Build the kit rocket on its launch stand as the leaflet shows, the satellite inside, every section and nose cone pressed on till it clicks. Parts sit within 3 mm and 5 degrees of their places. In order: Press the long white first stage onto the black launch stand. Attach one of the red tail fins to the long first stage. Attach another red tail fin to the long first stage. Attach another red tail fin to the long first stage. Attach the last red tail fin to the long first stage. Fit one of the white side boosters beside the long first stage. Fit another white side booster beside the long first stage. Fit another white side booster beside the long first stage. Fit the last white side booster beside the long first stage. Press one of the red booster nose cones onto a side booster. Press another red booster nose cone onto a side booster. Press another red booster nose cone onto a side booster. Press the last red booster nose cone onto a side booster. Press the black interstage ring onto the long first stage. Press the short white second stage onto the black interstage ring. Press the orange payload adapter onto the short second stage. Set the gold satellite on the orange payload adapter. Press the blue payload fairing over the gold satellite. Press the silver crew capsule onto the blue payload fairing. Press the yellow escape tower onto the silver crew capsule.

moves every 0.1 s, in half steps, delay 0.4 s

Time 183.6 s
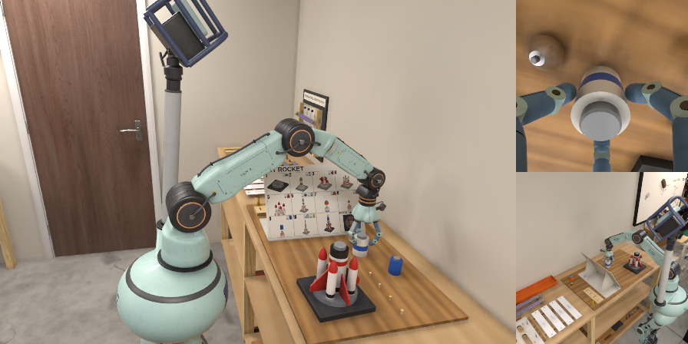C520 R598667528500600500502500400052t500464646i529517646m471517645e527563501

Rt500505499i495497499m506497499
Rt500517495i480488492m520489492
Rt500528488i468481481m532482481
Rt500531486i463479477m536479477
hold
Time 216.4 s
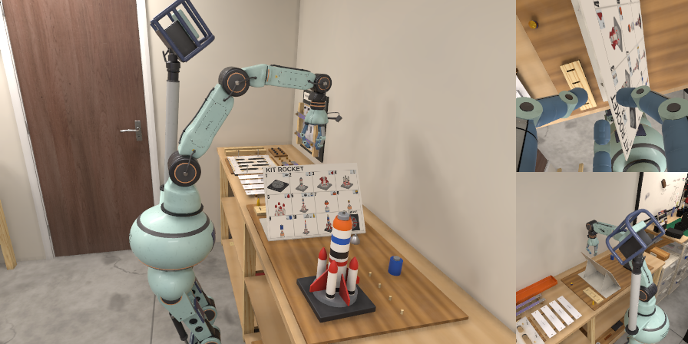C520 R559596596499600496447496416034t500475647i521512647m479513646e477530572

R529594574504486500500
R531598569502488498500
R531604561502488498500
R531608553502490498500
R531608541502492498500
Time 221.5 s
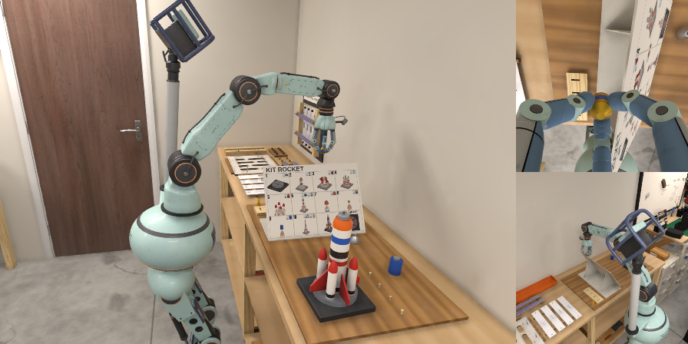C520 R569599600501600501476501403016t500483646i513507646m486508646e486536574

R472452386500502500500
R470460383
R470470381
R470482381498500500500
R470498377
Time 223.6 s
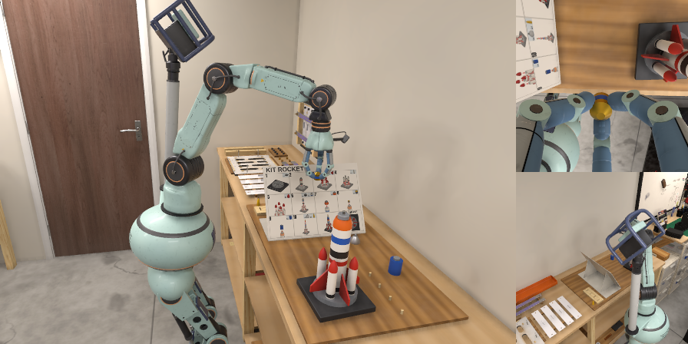C520 R550598515502600501473502404016t500483646i513507646m486508646e469525547

B500476500
B500472500
B500469500
B500466500
B500465499
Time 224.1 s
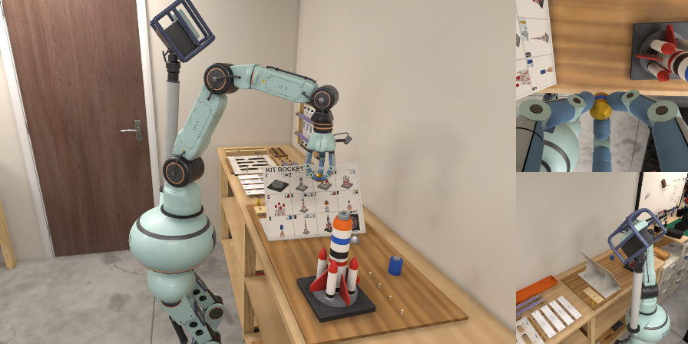C520 R551598510502600501473502404016t500483646i513507646m486508646e470525542

B500465499
B500464500
Rt500514493m516489491 B500465500
B500467500
B501470500
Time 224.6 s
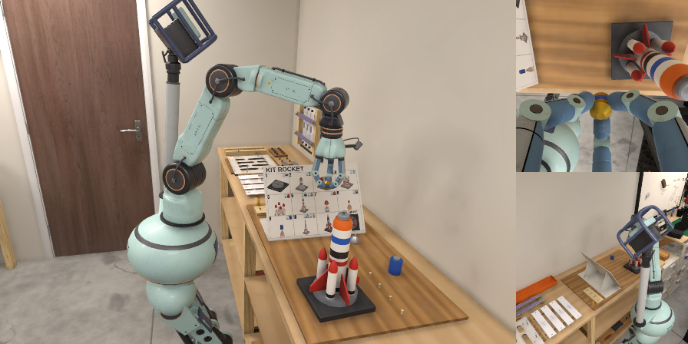C520 R555598493502600501473502404016t500483646i513507646m486508646e474525525

B501474500
B500479500
B500484500
B500488500
B500493500
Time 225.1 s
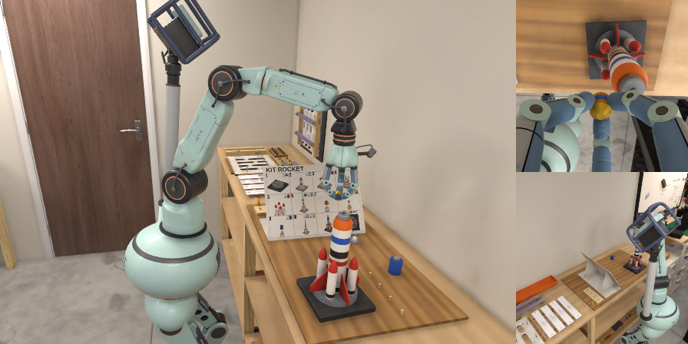C520 R559598475502600501473502404016t500483646i513507646m486508646e478525507

hold
hold
hold
hold
hold
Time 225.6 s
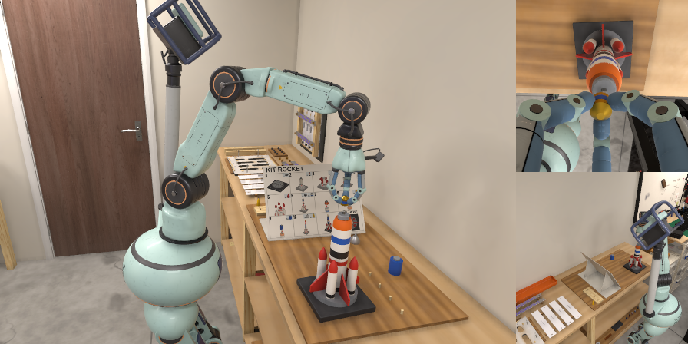C520 R561598467502600501473502404016t500483646i513507646m486508646e480525499

hold
R500500496
R500502492500500502500
R500506494
R500510498
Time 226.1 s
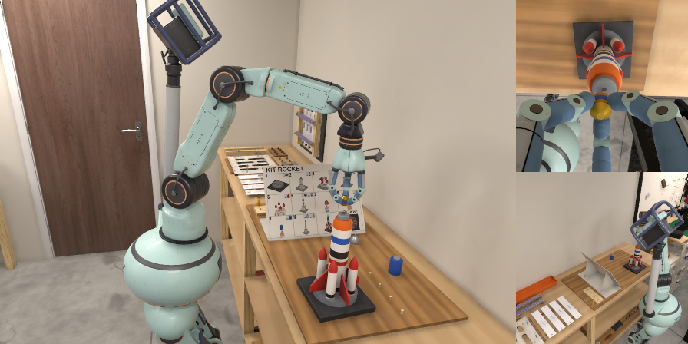C520 R561598467502600501473502404016t500483646i513507646m486508646e480525499

R500510500
R500510500
R500512500
R500512500
R500510500
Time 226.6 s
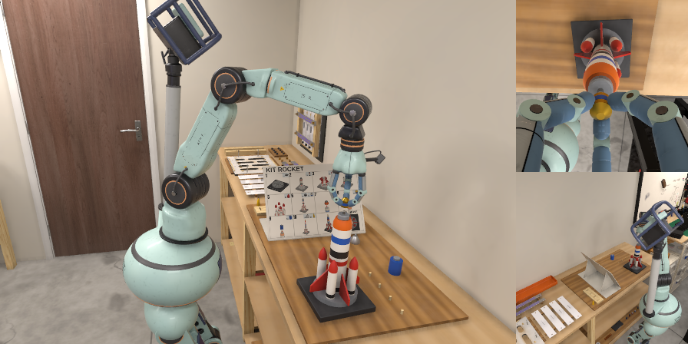C520 R561599466501600501473501404016t500483646i513507646m486508646e481526498

R500510500
R500512500
R500512500
R500512500
R500510500
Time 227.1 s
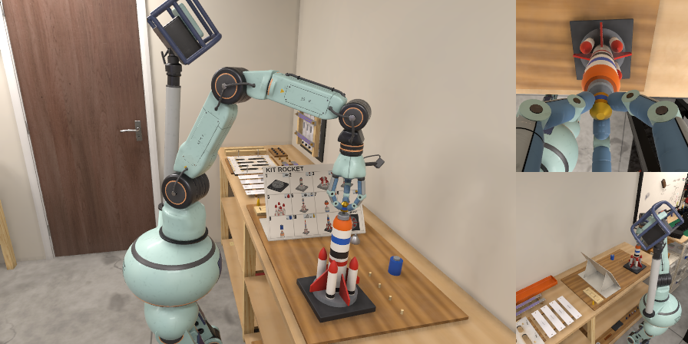C520 R561602466501600501473501404016t500483646i513507646m486508646e482526498

hold
hold
Rt500509496i490493495m510494495
Rt500501499i498499499m502499499
Rt500498500i501501500m499501500
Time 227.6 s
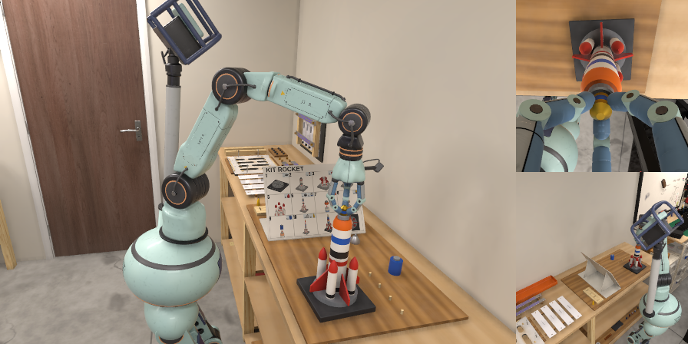C520 R561605466501600501473501404016t500483646i513507646m486508646e482526498

Rt500496500i503502500m497502500
Rt500494500i507504500m494503500
Rt500493500i508505500m494504500
Rt500496500i506503500
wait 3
R500478500
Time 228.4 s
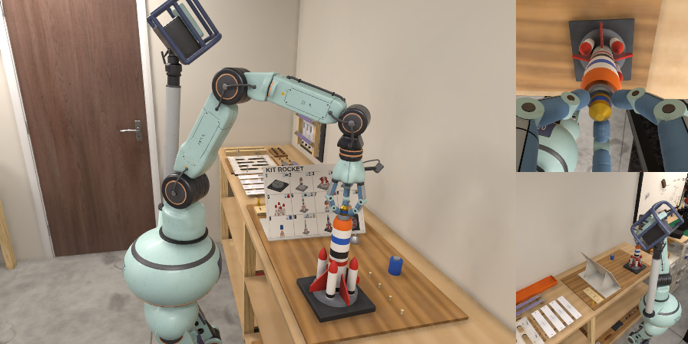C520 R561605466501600501473501404029t500476646i519511646m480511646e482526498

R504456502
R518446510
R540454521t500493500i506504500m494503500
R567492535498498498500t500490500i508505500m492505500
R587538545
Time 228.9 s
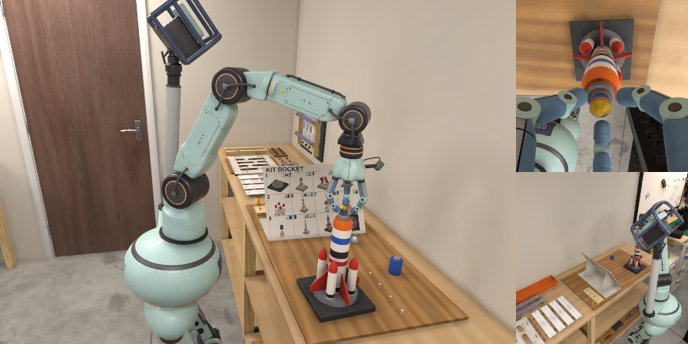C520 R561602466501600501473501404035t500475646i522512646m478513646e482526498

R591566550
R585576545500500496500
R581582543498498494500i501501500
R579586541
R577588539500498496500
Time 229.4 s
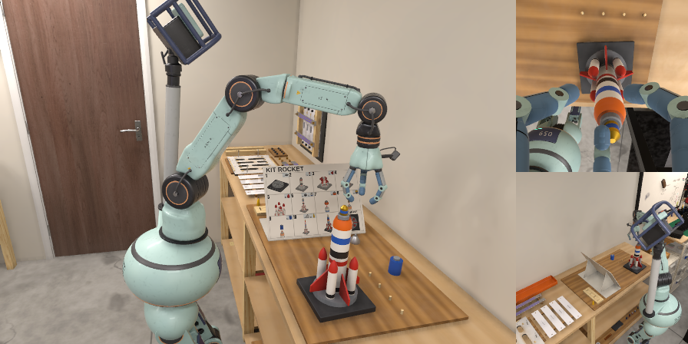C520 R577600475502600500474501403052t500466646i529517646m471517646e491531498

R575590539500498494500
R575594539498498494500
R571594537
R567596535500500496500
R561590531500498496500
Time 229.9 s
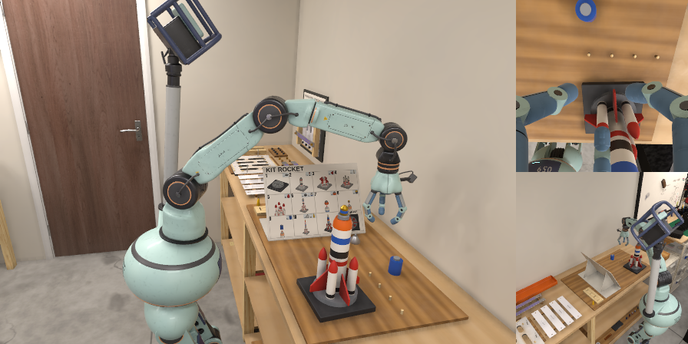C520 R599623487505600499475500403054t500465646i530518646m470518646e509546500

R550580525
R538570521498500496500
R524560512
R512548504500500498500
R504526500
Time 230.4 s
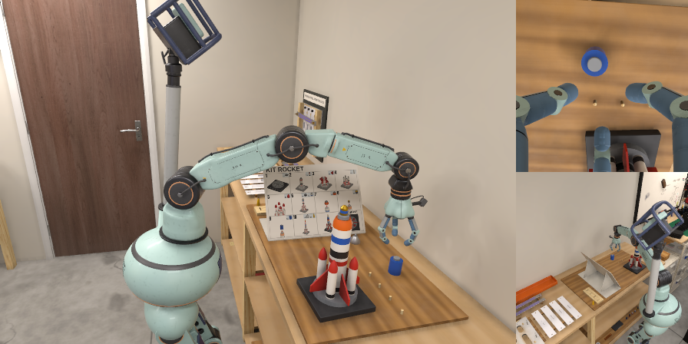C520 R617647497507600498477500403054t500465646i530518646m470518646e526569504

hold
hold
R498512502
R498526504
R498536502
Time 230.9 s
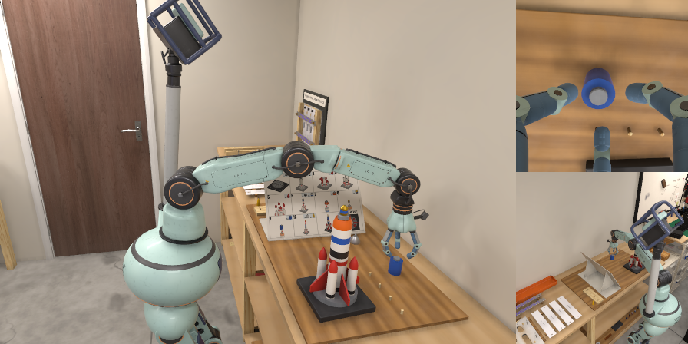C520 R621659499508600498477500403054t500465646i530518646m470518646e531582505

R500540500t500503500i498499500m502499500
R500536500t500507498i491494497m509494497
R500528500t500502500i498499500m502499500
R500516500t500510497i486492495m514492495
Rt500498502i503502502m497502502
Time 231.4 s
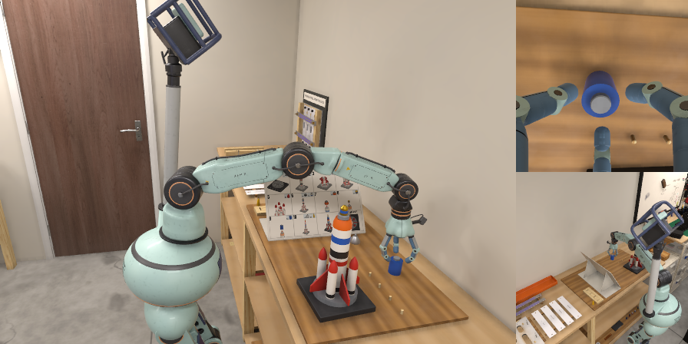C520 R621665499508600498477500403054t500465646i530518646m470518646e531583505

hold
Rt500501500i498499500m502498500
Rt500517494i479488491m521488491
Rt500528487i466480479m534480479
Rt500502500i497498500m503499500
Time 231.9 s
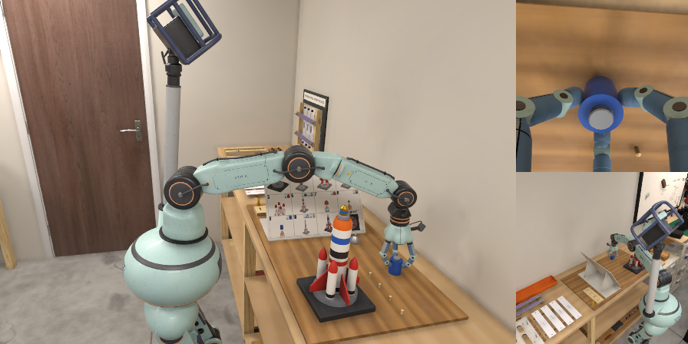C520 R621670499508600498477500403041t500470646i524514645m476514645e532586505

Rt500514495i483491492m517491492
Rt500525488i471484481m529483481
Rt500529484i465480475m534480475
Rt500528485i466480476
hold
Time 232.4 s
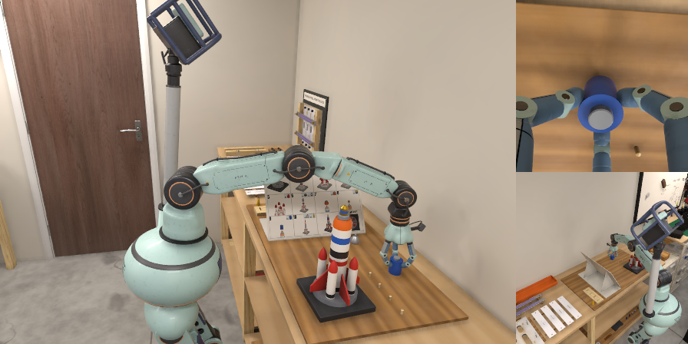C520 R621670499508600498477500403036t500472646i522512646m478512645e532586505

hold
R498480500m533480476
R494456498
R482434490
R468422483
R456408475
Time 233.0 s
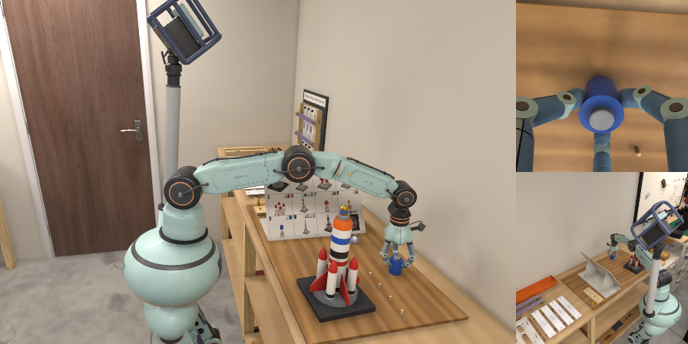C520 R621670499508600498477500403034t500474645i521513645m479512645e532586505

R446400471
R443398469500502502500
R441396469
R441400469
R439398467
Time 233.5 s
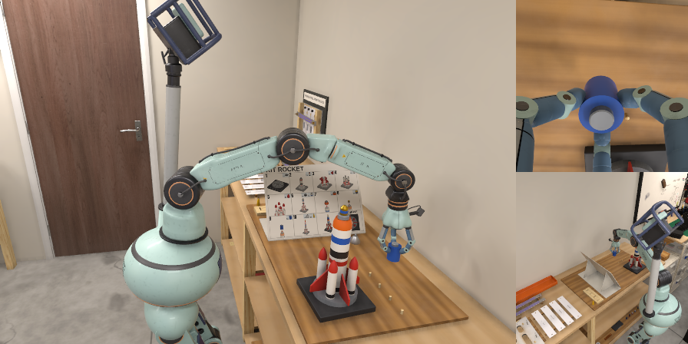C520 R614652496509600498477500403034t500474645i521513645m479512645e525568504

R435400465502502504500
R435402467
R435404465
R433404463500502502500
R431404463
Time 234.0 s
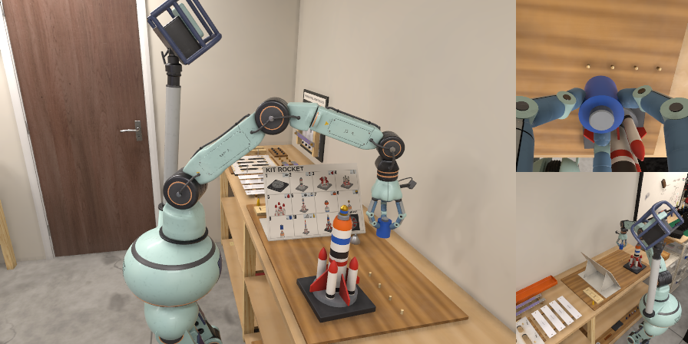C520 R598624487509600498476500403034t500474645i521513645m479512645e509545501

R429408461
R429418461
R429432461500502502500
R437464465
R448498471
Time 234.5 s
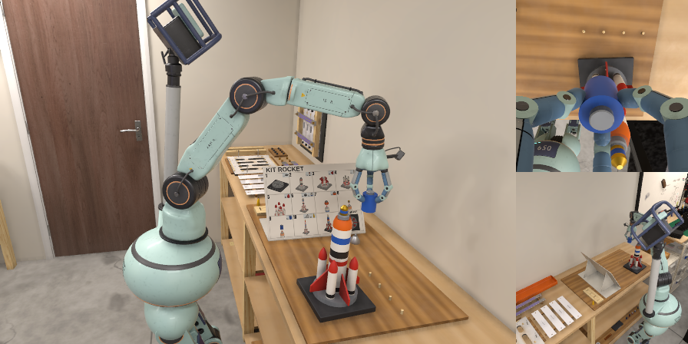C520 R580598477507600499474501403034t500474645i521513645m479512645e492531500

R470526484
R490536494500500502500
R500526500
hold
hold
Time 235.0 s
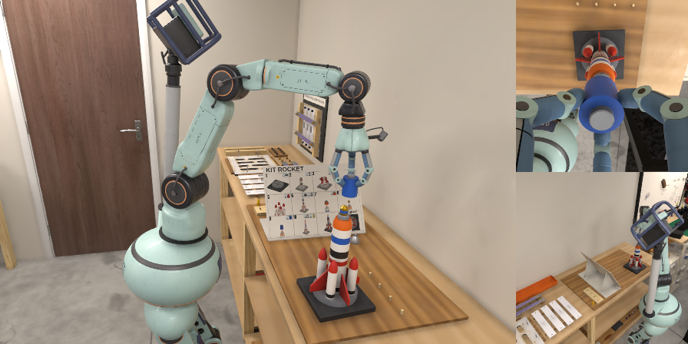C520 R562585467507600499473501404034t500474645i521513645m479512645e478524500

hold
R500502500
R500506500500500502500
R500510500
R502510500
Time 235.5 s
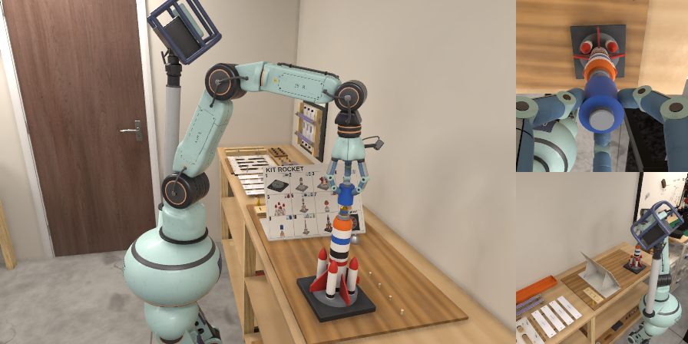C520 R561590466506600499473501404034t500474645i521513645m479512645e477524500

R500510500
R500512500
R500512500
R500510500
R500510500
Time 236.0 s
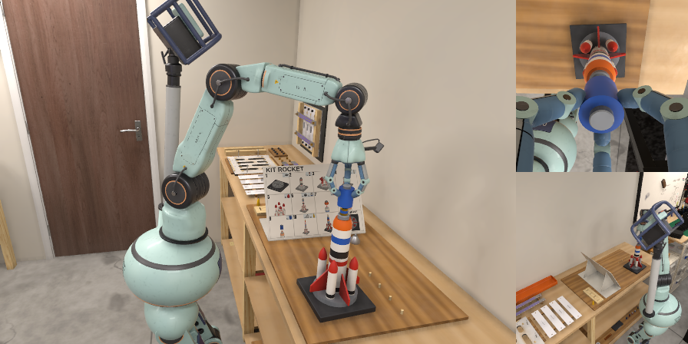C520 R561592466505600499473500404034t500474645i521513645m479512645e478524500

R500512500
R500512500
R500510500
R500510500
R500512500
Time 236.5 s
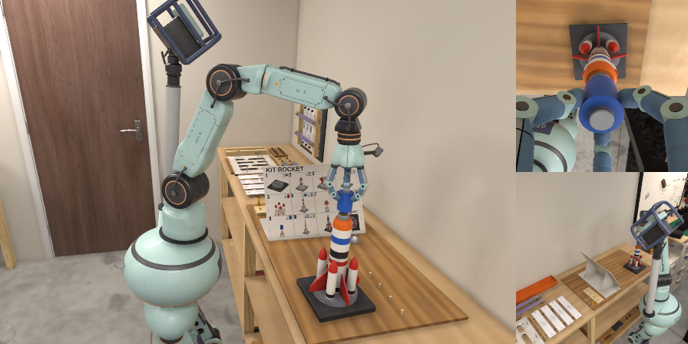C520 R561595466505600499473500404034t500474645i521513645m479512645e478524499

R500512500
R500512500
R500510500
R500510500
R500512500
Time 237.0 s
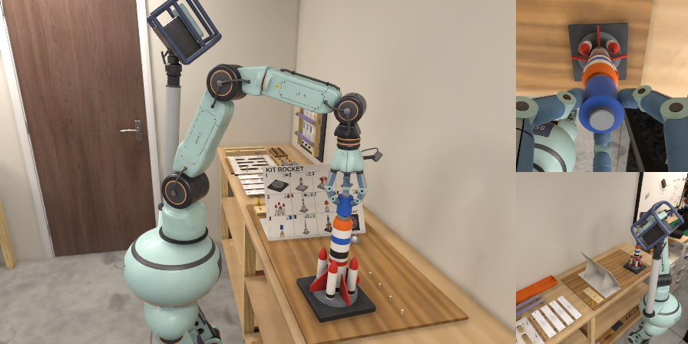C520 R561598466505600499473500404034t500474645i521513645m479512645e478524499

R500510500
R500506500
hold
hold
R500506500
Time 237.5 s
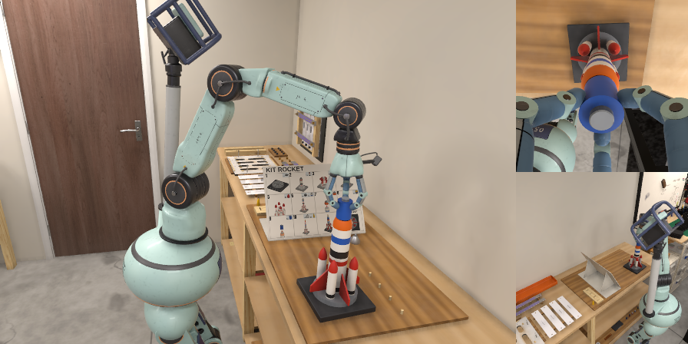C520 R561601466505600499473500404034t500474645i521513645m479512645e479524499

R500510500
R502512500
R502514498
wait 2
R502518500t500528485i465479474m534479474
R502520500t500529484i464479473m535479473
R502524500
R502526498500500502500t500530484
Rm535479474
hold
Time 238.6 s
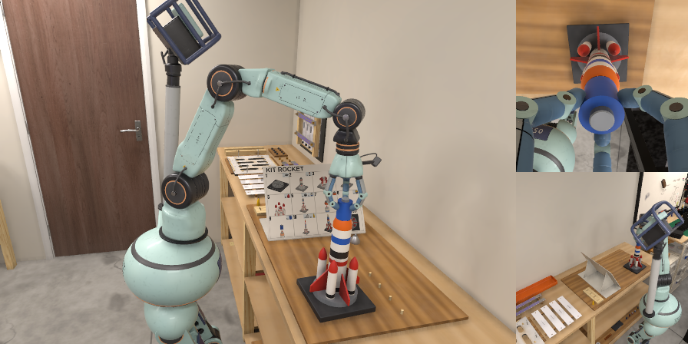C520 R561602466506600499473500404034t500474645i521512645m479512644e479524499

hold
R502520500
R502514500
R502510500
R500508500
R500508500
hold
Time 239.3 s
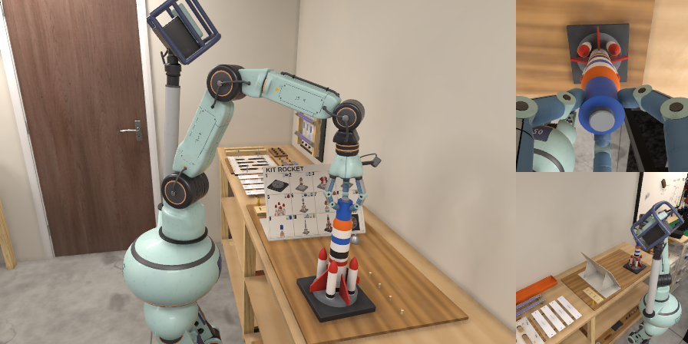C520 R561602466506600499473500404033t500474645i521512644m480512644e479525499

hold
R500502500
R500498500
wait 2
R500498500
R500496500
hold
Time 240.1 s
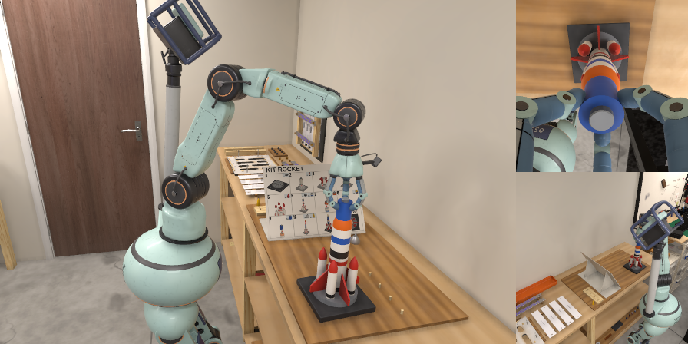C520 R561602466505600499473500404034t500474645i521512645m479512645e479525499

hold
R500500500
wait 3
Rt500519491i476486486m524486486
Rt500503499i495497499m505497499
Rt500498500i501501500m499501500
Rt500497500i503502500m497502500
Rt500494500i506503500m494503500
Rt500493501i507504501m492504501
Rt500495501
hold
Rt500499501
hold
hold
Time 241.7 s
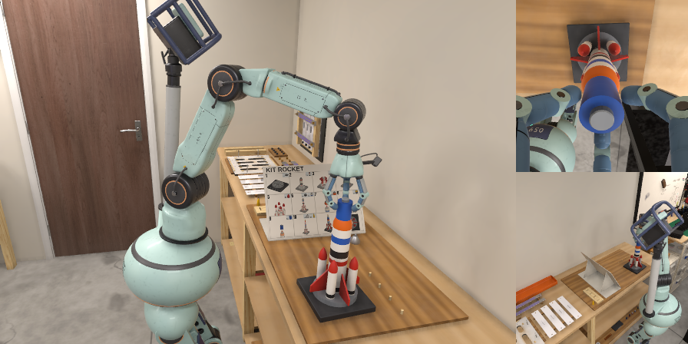C520 R561602466505600499473500404047t500467645i527516645m473516646e479525499

R500478500
R500454504
R506440516
R515444534t500501500i499500500m501500500
R533482563500500502500i500500501m500500501
R545524589
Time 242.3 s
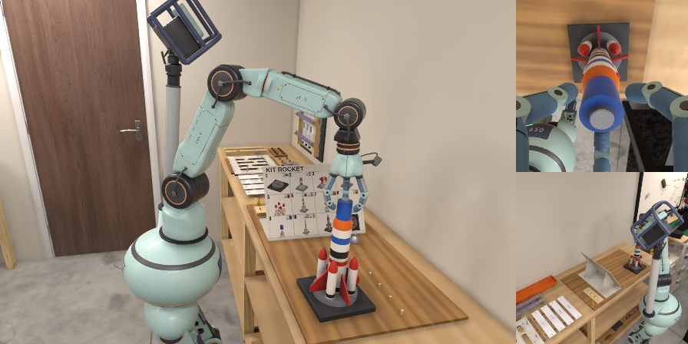C520 R561600466505600499473500404054t500464647i530517646m470518646e478524499

R548552597502498502500
R546564593
R543572587
R543574587500500502500
R543576585502498502500
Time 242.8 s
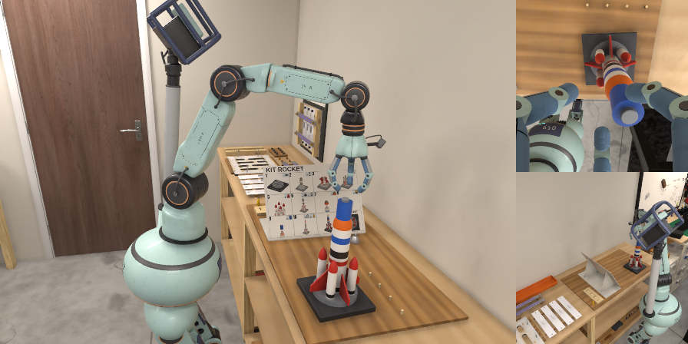C520 R567593479504600498473499404054t500465647i530518647m469518647e481525503

R541578583
R541582583502498500500
R541582581
R541584579502498502500
R539586579
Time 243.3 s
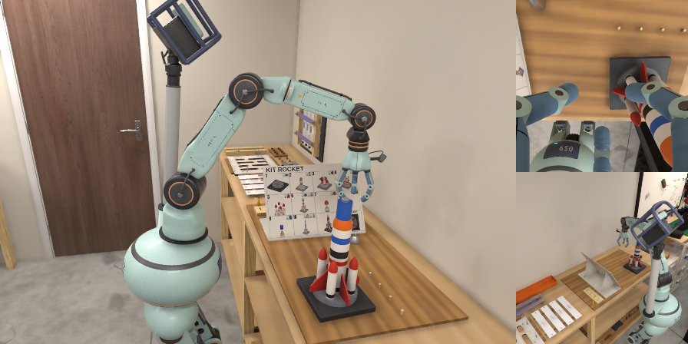C520 R578612504502600499475499403054t500465647i530518647m469518647e492531509

R537586577
R535586575
R535584571500500500500
R533584565
R527576554502500500500
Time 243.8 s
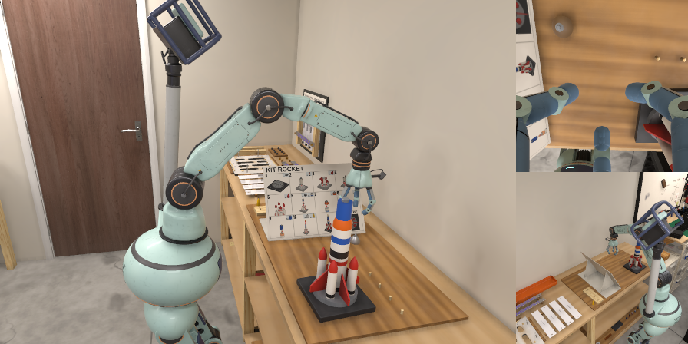C520 R589634526500600500476500403054t500465647i530518647m469518647e507543517

R519566540
R512554524
R506542512
R502522504
R500508500
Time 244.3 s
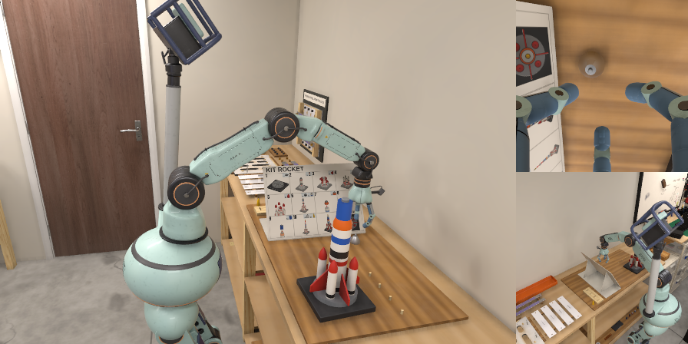C520 R597657545499600499476499403054t500465647i530518647m469518647e519561527

hold
R500500498500498500500
hold
R500500500
R500502500
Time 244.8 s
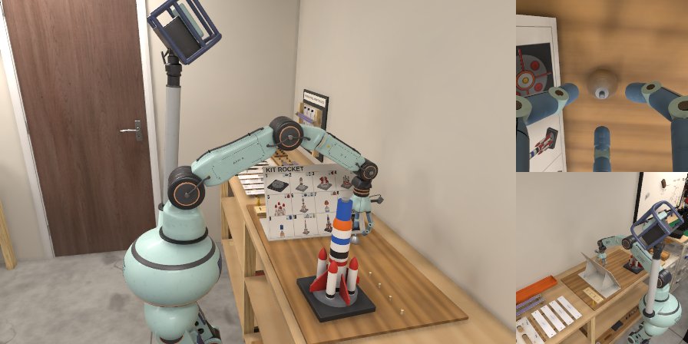C520 R599666548500600500476500403054t500465647i530518647m469518647e522567529

R502512502
R502528502
R502540500
R500546500t500501500i498499499m502499499
R500542500t500507498i491495497m509495497
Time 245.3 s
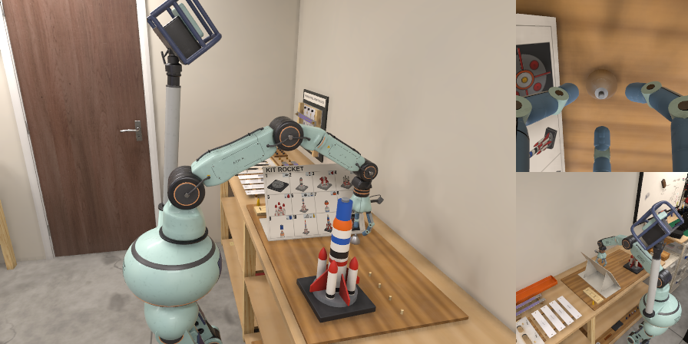C520 R599667548500600500477500403054t500465647i530518647m469518647e523567529

R500532500t500501499i498499499m502499499
R500518500t500509498i489494497m511494497
Rt500498501i503502501m497501501
Rt500503501i499499501m502499501
Rt500502500i497498500m503498500
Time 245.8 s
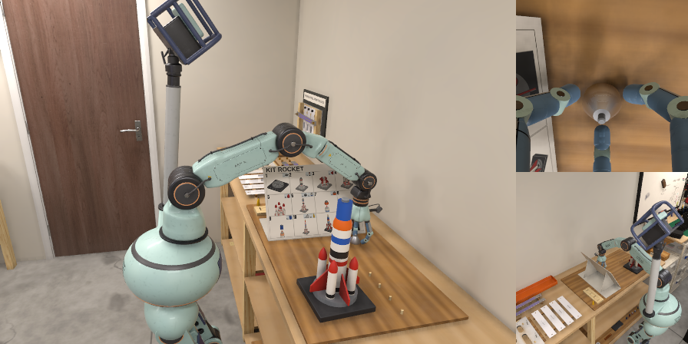C520 R599677548500600500477500403045t500469646i526515646m474515646e525573530

Rt500513495i484490493m516491493
Rt500522490i473484484m527484484
Rt500524489i471483482m529483482
Rt500523489
Rm527484484
hold
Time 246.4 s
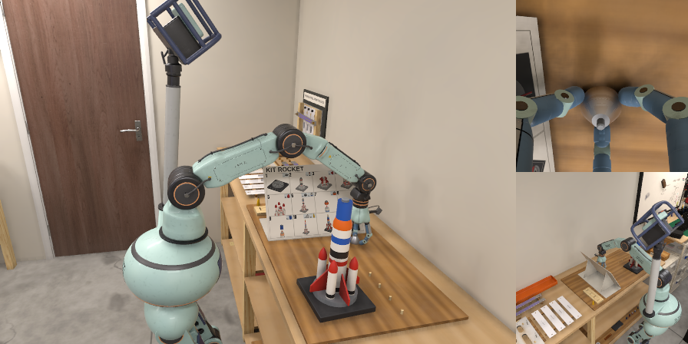C520 R599678548500600500477500403038t500472646i523513645m477513645e525574530

hold
R498480496
R496456490
R488432476
R479422460500502500500
R473410446
R469404435
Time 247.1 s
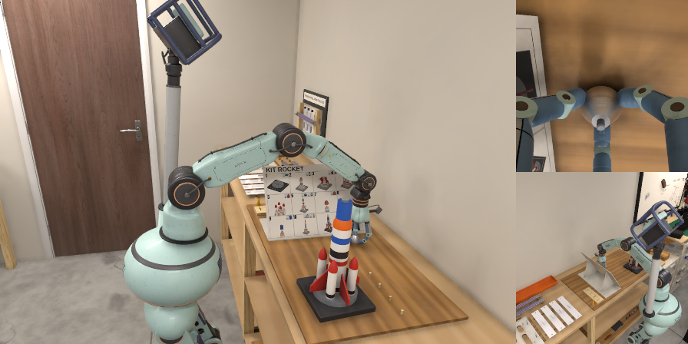C520 R599675548500600500477500403035t500474645i522513645m479513645e525573530

R465400429
R463402427
R465404425500502500500
R465404425
R463404425
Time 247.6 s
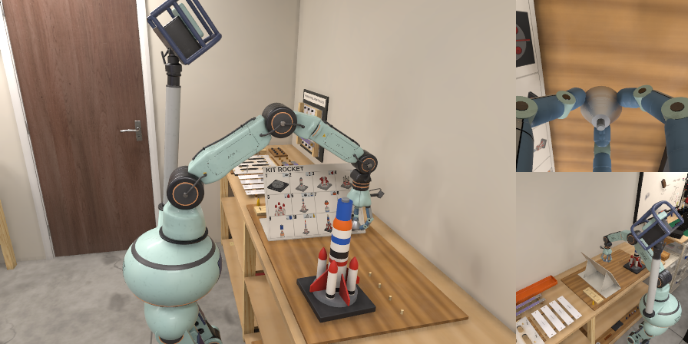C520 R593652534501600500476501403035t500474645i522513645m479513645e516555523

R461406423
R461410423
R461408421500502500500
R461410419
R459412419
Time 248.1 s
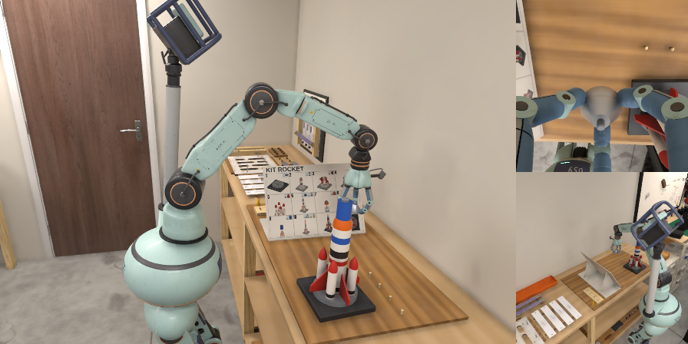C520 R583626514501600501475501403035t500474645i522513645m479513645e501538513

R459416417
R459420415
R457426413
R457438415500502500500
R463468425
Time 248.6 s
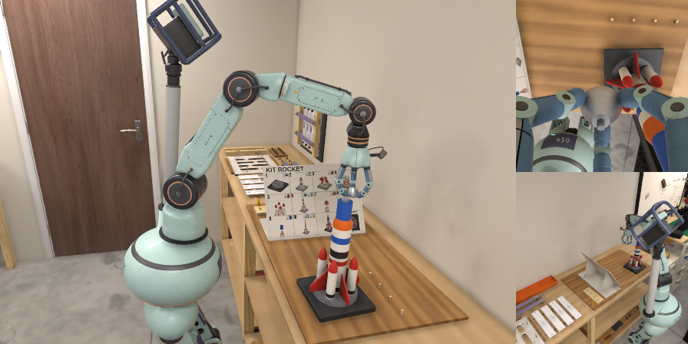C520 R572602492502600501474502403035t500474645i522513645m479513645e488529506

R469498437
R483528464
R494540486
R500528498
hold
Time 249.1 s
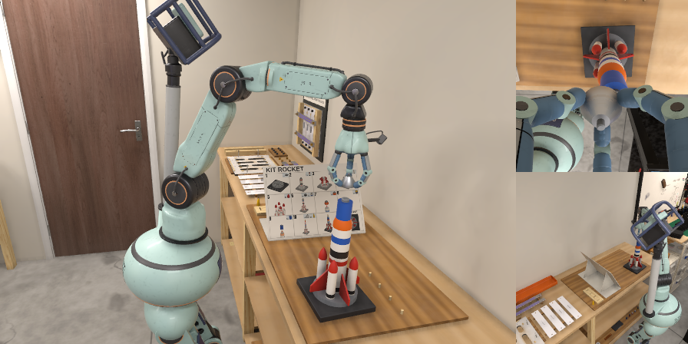C520 R562587469502600502473502404035t500474645i522513645m479513645e480525500

hold
hold
hold
R502504500498500502500
R502508500498500504500
R500510500
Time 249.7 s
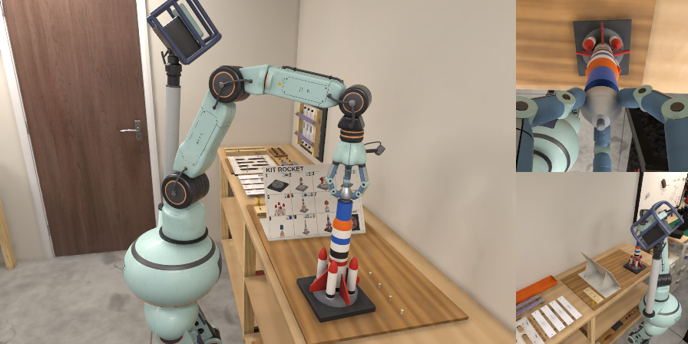C520 R561593466502600501473502404035t500474645i522513645m479513645e480525498

R500510500
R500510500
R500512500
R500512500t500522490m526483484
hold
